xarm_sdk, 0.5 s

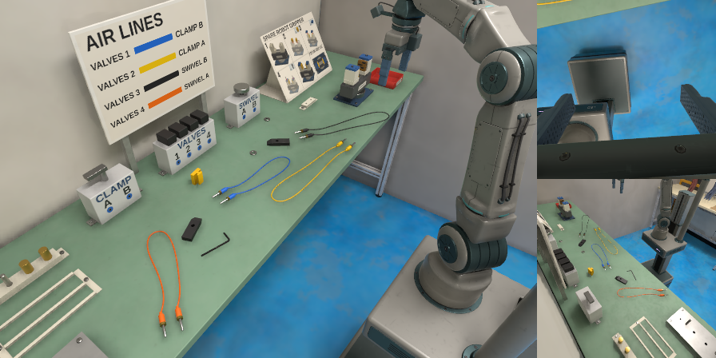R 426 -235 375, 0 0 -100, 0 -100 0, 110. Base. Camera 65 691 810, 50 -56 -66, -75 -66 0
arm.set_servo_cartesian([425.9, -235.2, 374.7, -180.0, 0.0, 0.0])
arm.set_gripper_position(850)
base.move(0.0, 0.0, 0.0)

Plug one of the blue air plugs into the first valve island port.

base.move(24.9, 0.1, 0.7)
